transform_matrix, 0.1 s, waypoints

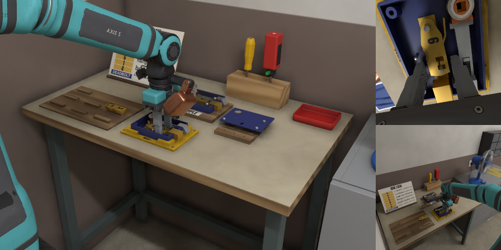R 500 -115 24, 1 -1 -100, 99 -15 1, 33. Camera -406 -599 582, 80 36 -47, 41 -91 0
matrix: 0.154 0.988 0.007 0.500 0.988 -0.154 -0.005 -0.115 -0.004 0.007 -1.000 0.024; gripper: 0.033

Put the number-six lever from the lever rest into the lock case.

matrix: 0.154 0.988 0.008 0.500 0.988 -0.154 -0.004 -0.115 -0.002 0.009 -1.000 0.028
